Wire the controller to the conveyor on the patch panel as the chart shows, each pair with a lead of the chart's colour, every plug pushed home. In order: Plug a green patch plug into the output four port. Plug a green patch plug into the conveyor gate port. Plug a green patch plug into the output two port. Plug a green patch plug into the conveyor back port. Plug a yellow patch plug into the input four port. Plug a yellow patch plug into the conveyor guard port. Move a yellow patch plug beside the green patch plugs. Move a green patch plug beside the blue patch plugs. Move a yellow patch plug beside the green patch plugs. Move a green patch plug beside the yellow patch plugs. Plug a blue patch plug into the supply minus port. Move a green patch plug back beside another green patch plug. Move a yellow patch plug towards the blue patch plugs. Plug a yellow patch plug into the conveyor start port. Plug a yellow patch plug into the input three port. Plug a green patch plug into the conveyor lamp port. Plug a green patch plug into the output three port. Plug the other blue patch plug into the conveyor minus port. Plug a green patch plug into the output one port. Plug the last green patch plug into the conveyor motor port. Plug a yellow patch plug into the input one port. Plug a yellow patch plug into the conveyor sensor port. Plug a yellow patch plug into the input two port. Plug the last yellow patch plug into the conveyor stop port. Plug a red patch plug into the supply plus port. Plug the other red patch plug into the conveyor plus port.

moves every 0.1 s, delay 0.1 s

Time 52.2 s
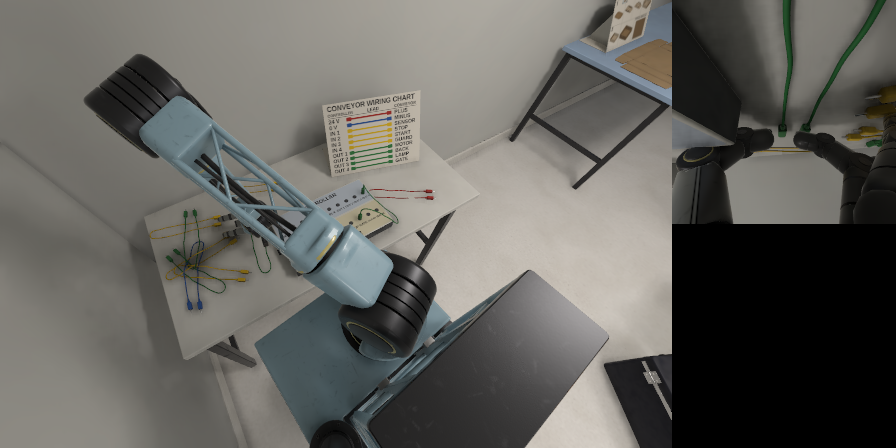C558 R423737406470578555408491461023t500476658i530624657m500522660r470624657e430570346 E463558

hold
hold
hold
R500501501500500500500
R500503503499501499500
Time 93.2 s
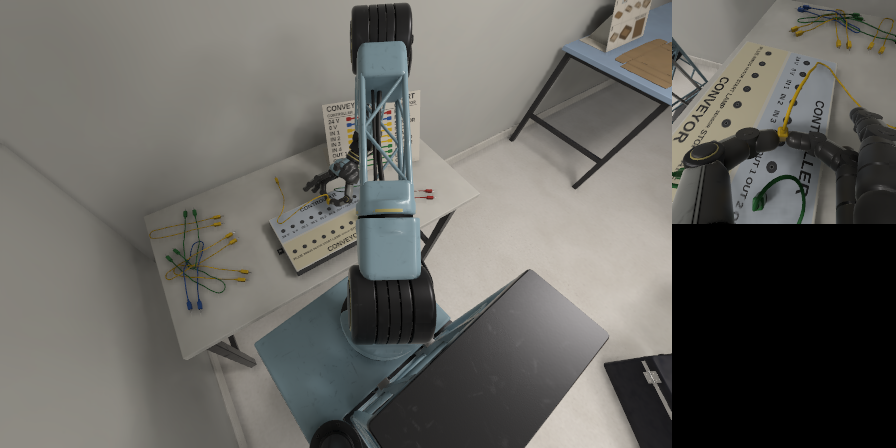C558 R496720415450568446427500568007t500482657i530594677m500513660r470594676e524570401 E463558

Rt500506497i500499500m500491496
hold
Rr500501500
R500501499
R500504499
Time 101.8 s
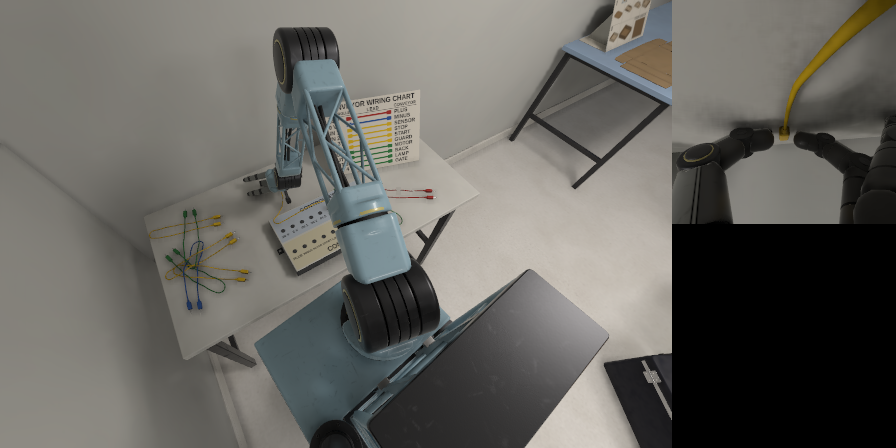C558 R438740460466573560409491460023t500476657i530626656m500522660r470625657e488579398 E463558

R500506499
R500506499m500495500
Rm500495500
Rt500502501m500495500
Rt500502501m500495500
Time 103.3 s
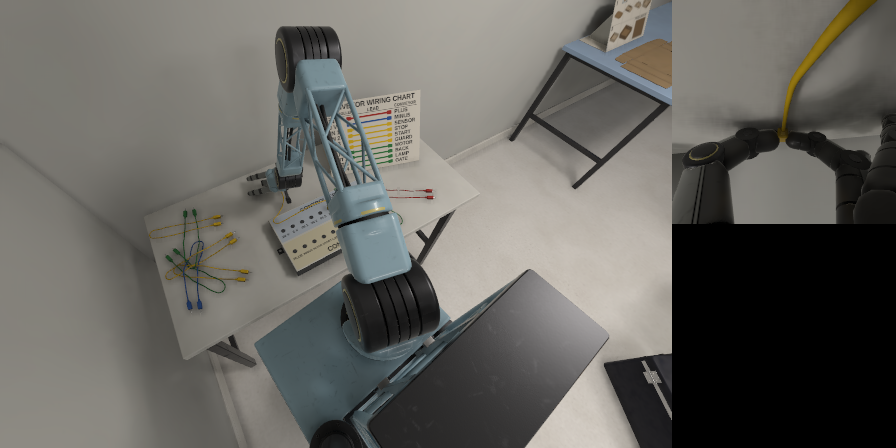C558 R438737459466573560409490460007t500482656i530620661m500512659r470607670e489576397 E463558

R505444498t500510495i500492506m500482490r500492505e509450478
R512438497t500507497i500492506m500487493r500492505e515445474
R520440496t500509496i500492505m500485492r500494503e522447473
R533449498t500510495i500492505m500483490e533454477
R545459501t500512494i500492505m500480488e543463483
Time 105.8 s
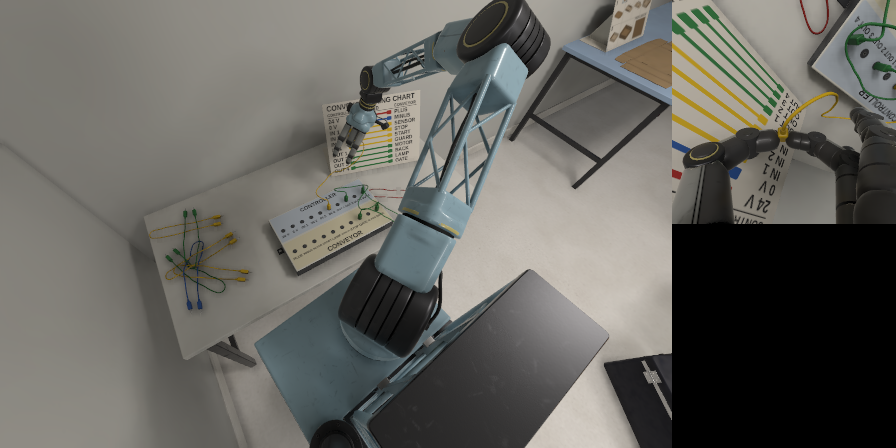C558 R524699474484599501459495409006t500483657i530595676m500512660r470594676e576565387 E463558

R522501486495478482500
R521500482496478481500
R519499477498479481500
R516500472499479482500
R514500466500479482500
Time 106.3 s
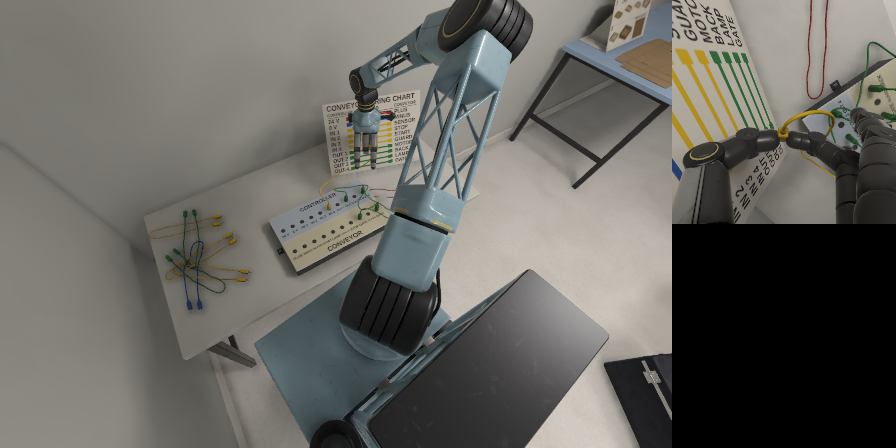C558 R536699464516599496495497400006t500483657i530595676m500512660r470594676e565557386 E463558

R512500461501479481500e470471490
R508500458503479482500
R506501456504479483500
R504501454505480483500t500514493m500477485
R501501454506480483500e461478490
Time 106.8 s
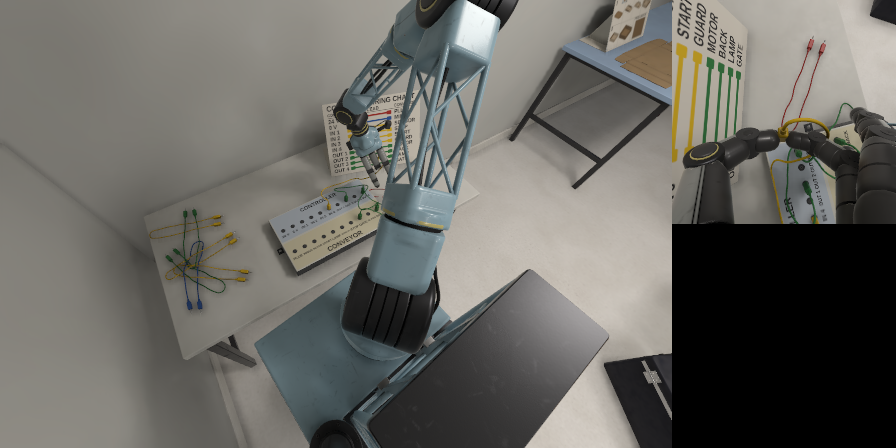C558 R542700443544589514532499405006t500483657i530595676m500512660r470594676e548542380 E463558

R500501453507481484500e465485493
R499502452508481486500e470491497
R498502451508482487500e473498502
R496503453508484489500e478506508
R496505462506488492500t500512494m500478487e484511511
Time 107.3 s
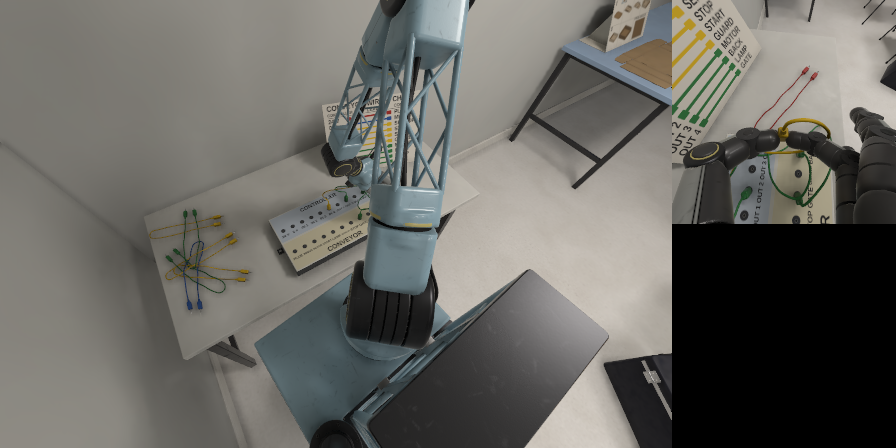C558 R542700420554573542561500421006t500483657i530595676m500512660r470594676e535539379 E463558

R497505474504492495500t500514493m500476485e489512511
R499503487t500513493m500477486e494508507
Rt500510495i500498501m500482490r500498501
R500501499t500507497i500496501m500487493r500497502
Ri500498501m500488494r500498501
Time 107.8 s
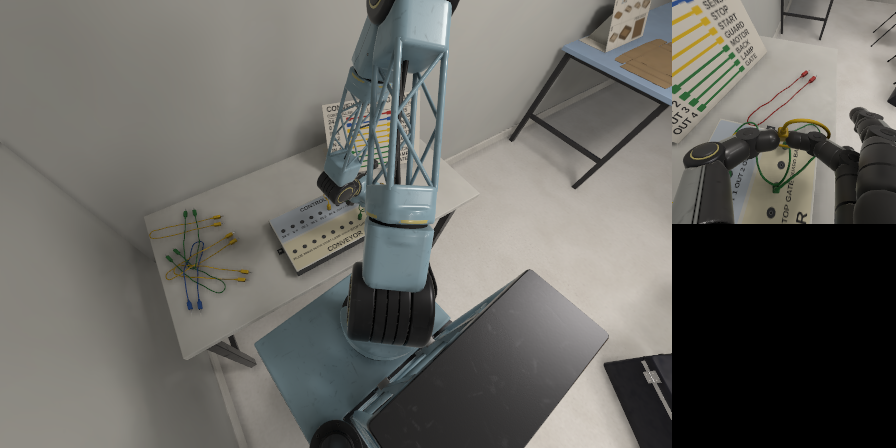C558 R541702413554568549567500425007t500482657i530593677m500512660r470593677e532542382 E463558

Rt500507497r500501500
Ri500502499
R497500497
R489502489500500499500
R484510484
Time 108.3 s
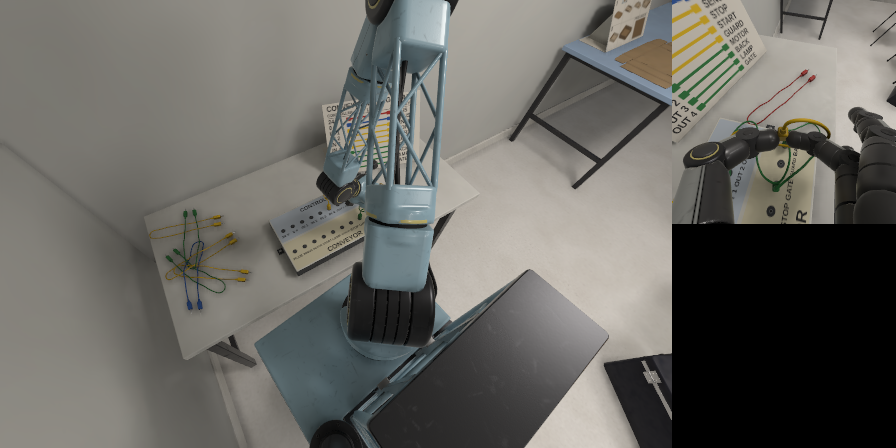C558 R539702411555568548566500425007t500482658i530593677m500512661r470594677e530543383 E463558

R486527486501500499500e488533526
R491540491e493547535
R496540495i500501500m500486492
R498531498m500487493
R500517499m500486492
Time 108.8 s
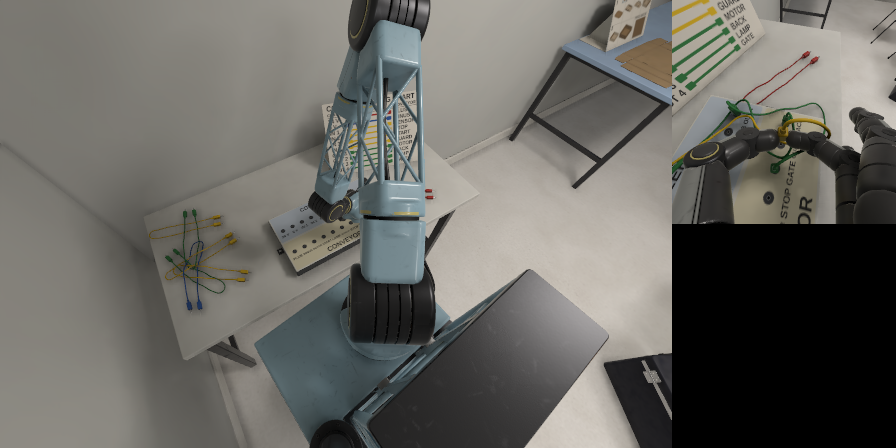C558 R535718407555567549566500425007t500482658i530594676m500512661r470594677e525562396 E463558

R500507500m500487493
hold
hold
hold
hold
hold
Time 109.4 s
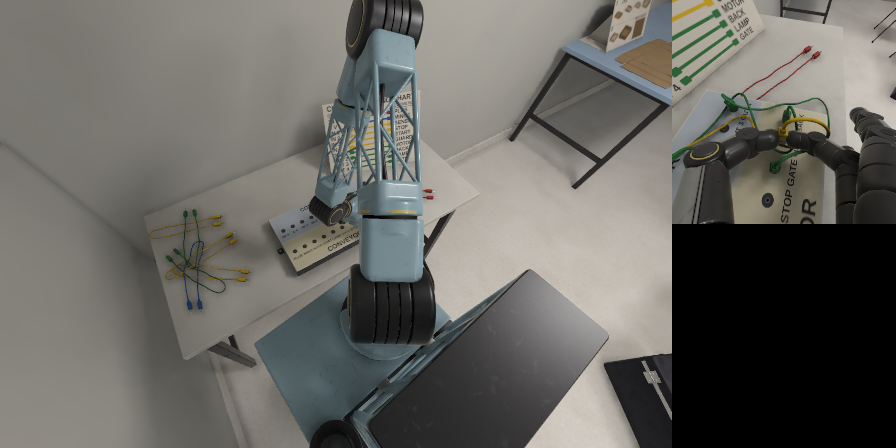C558 R535720407555568549566500425007t500482658i530595676m500512661r470594677e525564397 E463558

R500501500
R500503500
R500505500
R500506500
R500506500
R500504500
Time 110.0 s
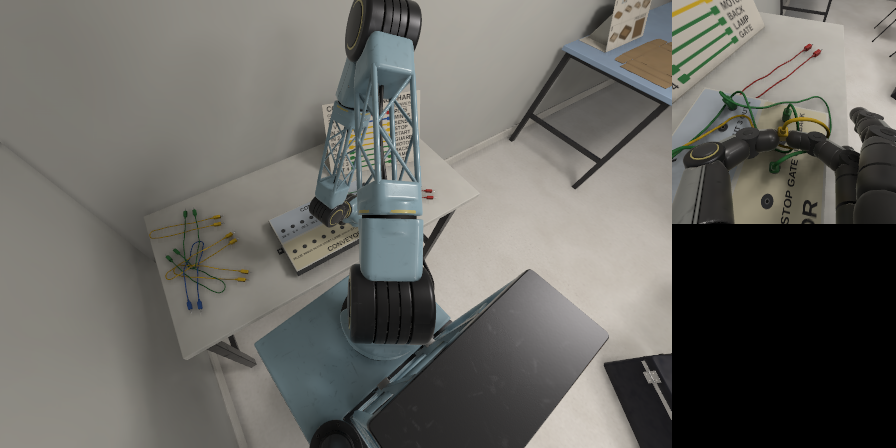C558 R535722407555568549566500425007t500482658i530595676m500512661r470594677e524566399 E463558

R500503500
R500503500
R500503500
R500503500
R500503500e503504502
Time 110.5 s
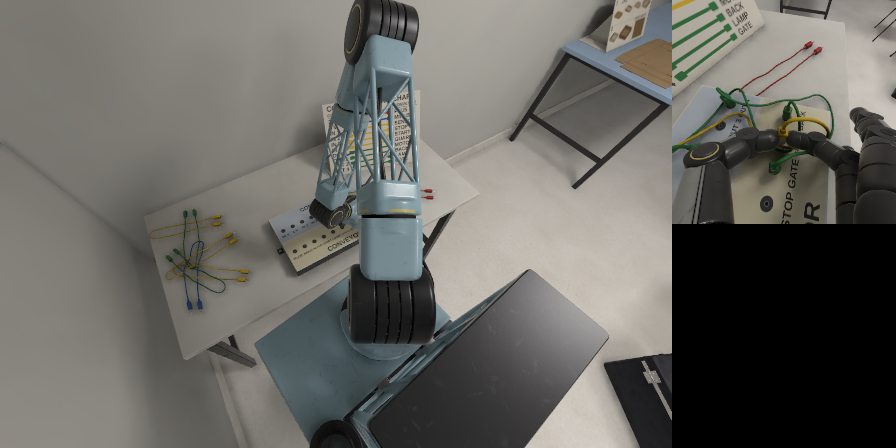C558 R535724407555568549566500425007t500482658i530595676m500512661r470594677e524568400 E463558

R500503500
R500503500
R500503500
R500503500
R500503500
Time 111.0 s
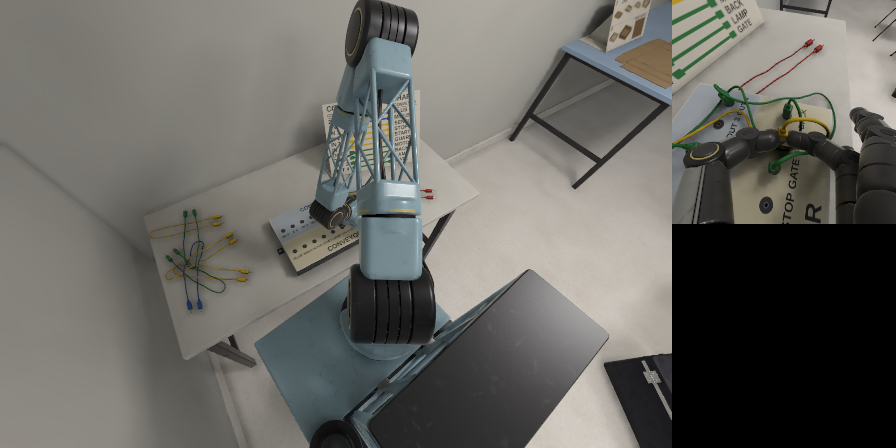C558 R535725407555568549566500425007t500482658i530595676m500512661r470594677e525570401 E463558

R500504501t500509496m500484491
R500504501t500511495m500482489
R500505501t500512494m500480488
Rt500513493m500478486
R500500500t500514492m500476484
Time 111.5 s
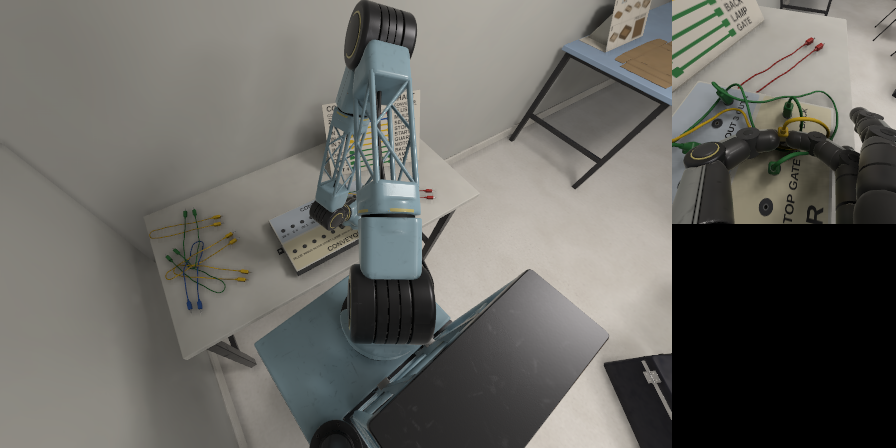C558 R535727407555567549566500425006t500483657i530595676m500512660r470594677e524571401 E463558

hold
hold
hold
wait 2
R500502501m500477485
R500505501t500510495i500497501m500482490r500497501
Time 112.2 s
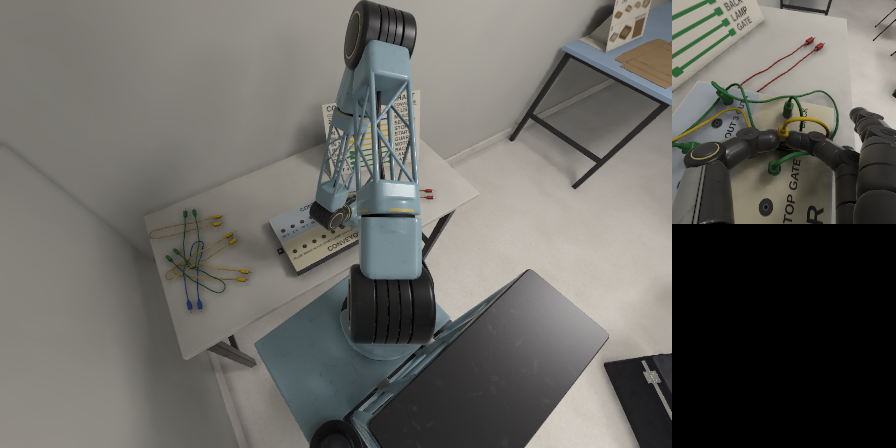C558 R535727407555568549566500425006t500483657i530595676m500512660r470594677e524571401 E463558

R500508502t500507497i500496502m500486493
R500510502t500509496i500498501m500484491r500498500
R500511502t500510495i500501500m500482489r500501499
R500510501t500511494i500502499m500480488
Rt500512494m500477487r500503499
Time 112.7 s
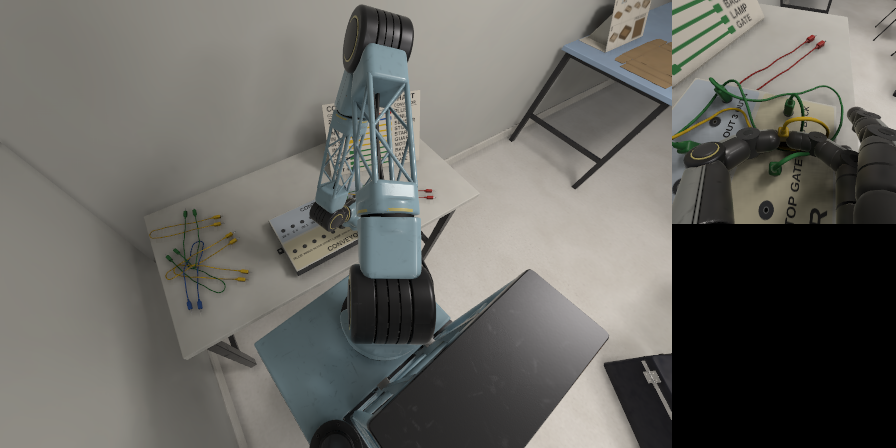C558 R535729408555567549566500425007t500483656i530593677m500513660r470592677e523573403 E463558

Rt500514493m500475485
Ri500501499
hold
hold
R500503501t500512494i500504499m500478487r500503499
R500500501t500505498i500515493m500489494r500514493
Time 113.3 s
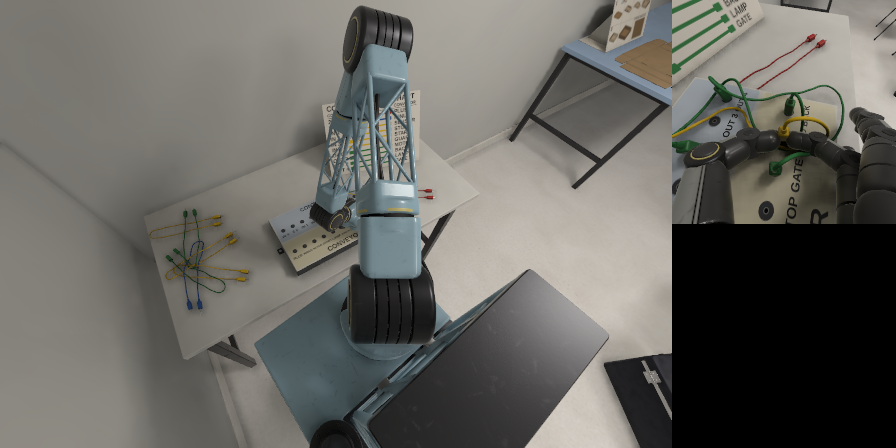C558 R535729408555568549566500425007t500483656i530595676m500513660r470595676e523573402 E463558

R501499501t500497501i500520488m500503499r500521487
Rt500494501i500523484m500508500r500524484
Rt500493502i500518487m500508501
Ri500510492m500508501r500510492
Rt500494502i500505496m500507502r500505496
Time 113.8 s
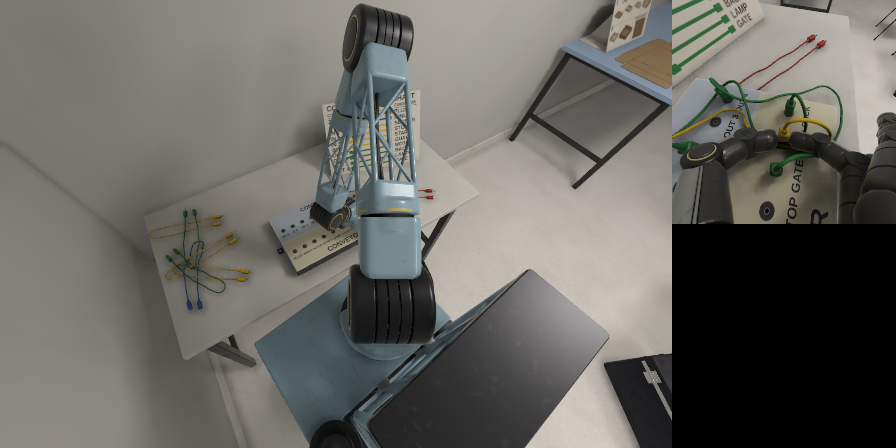C558 R535728408555568549566500425015t500479657i530624658m500518659r470622659e523572402 E463558

Rm500507502
R499499499t500495502m500507502
R496489496t500493502i500504496m500509502e501490496
R490477492e497478489
R479465487t500498500m500506501e489465482
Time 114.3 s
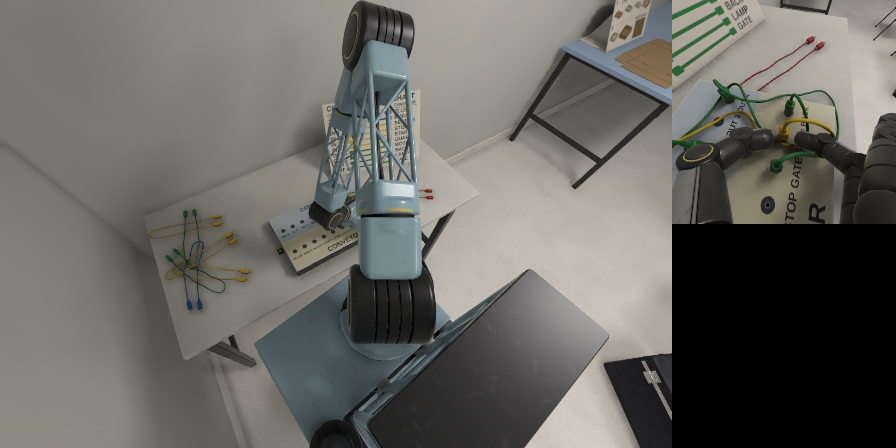C558 R533724406555568549566500425029t500473658i530622660m500526660r470625657e523568400 E463558

R467458482499502501500t500502500i500504496m500501501e481458475
R456460482499506502500m500499500e476460474
R450468483498510502500t500503500m500497500e475468477
R445478485497514503500m500496499e476479483
R441484486496517505500m500496499e480487488
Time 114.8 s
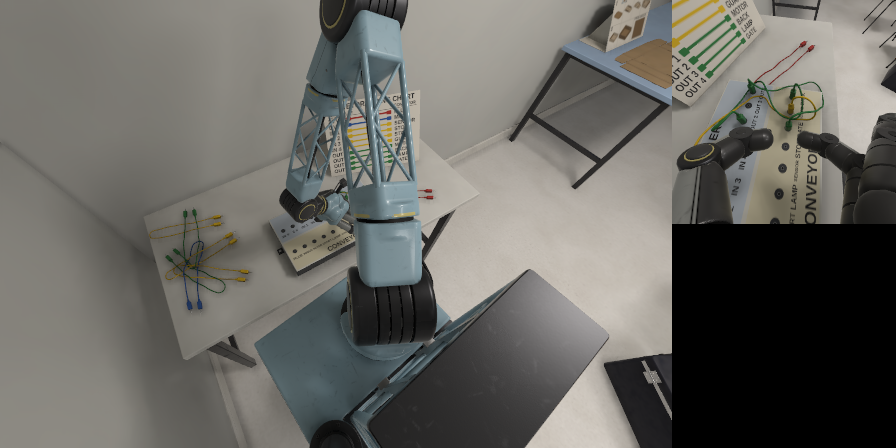C558 R511706397558571540557501418027t500475658i530621660m500525661r470625657e512550388 E463558

R440490487496520507500e484496495
R440495488496522507500e487503500
R441498489496522508500e488509504
R441500489497522508500m500499500e489512506
R442500488498523509500e489513507
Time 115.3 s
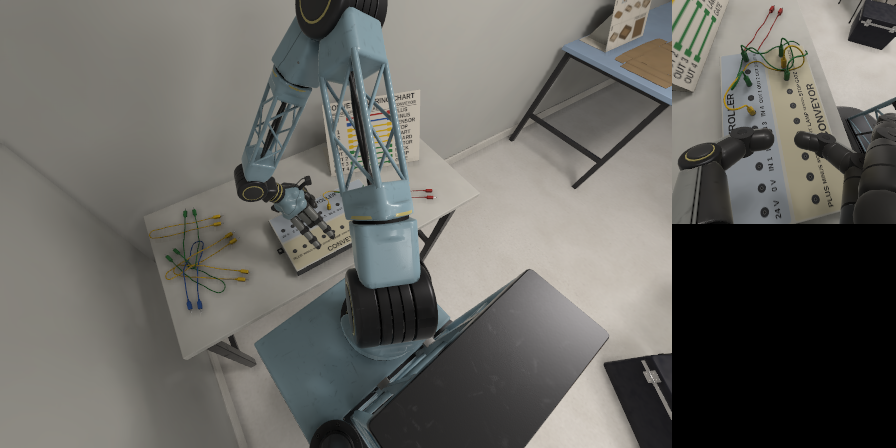C558 R481703390559580514522501403024t500476658i530621660m500523660r470625657e504552388 E463558

R441501488498523509500e489514507
R442501489499522509500e488514507
R442501489500522509500e487514506
R441501488501522509500e486513505
R441501488501522509500e485512503
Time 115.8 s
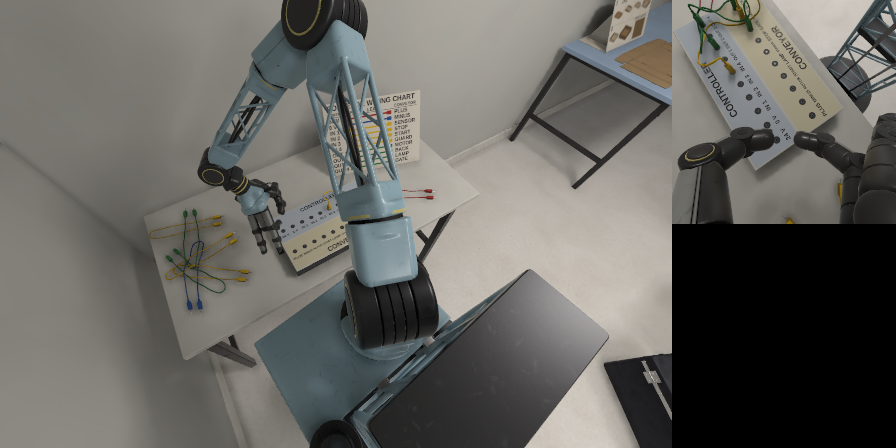C558 R450703383547588493482501402023t500476658i530621660m500522660r470625657e497558390 E463558

R441501487502522509500e484510501
R442501487502522508500e482509500
R441501487503522508500e480508498
R441501488504522508500e479506496
R441501487505521508500e477505494
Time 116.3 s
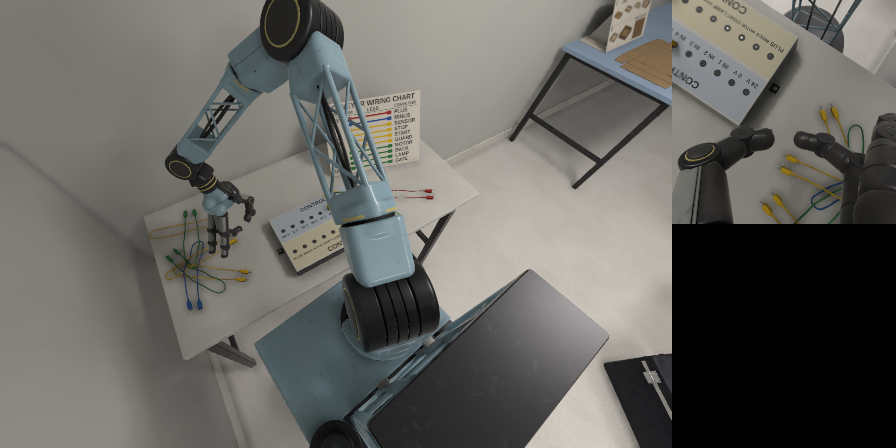C558 R420704376530594482446501416023t500476658i530621660m500522660r470625657e486563389 E463558

R441501486505521508500
R440504486505521507500
R440506486505521507500
R441510487506520506500
R442514486506520505500e462511483
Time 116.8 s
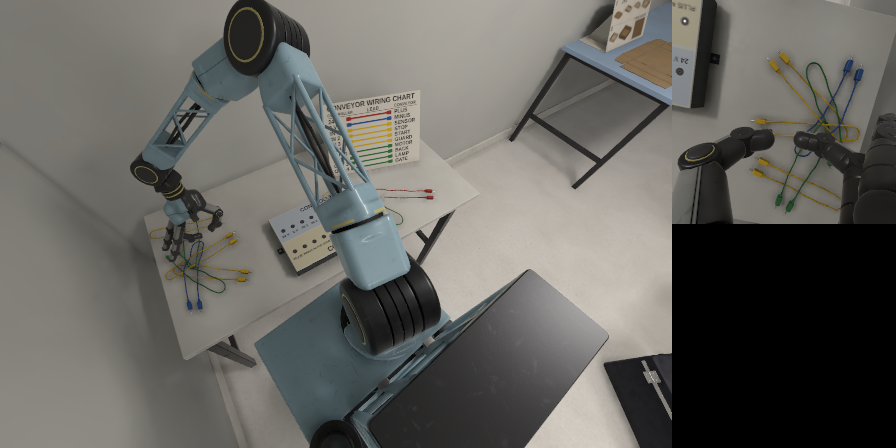C558 R389706369514598483419501441023t500476658i530621660m500522660r470625657e469565383 E463558

R445524487506517505500e460519485
R451533489505514504500
R468535493503508503500
R485531496502503502500
R497519500
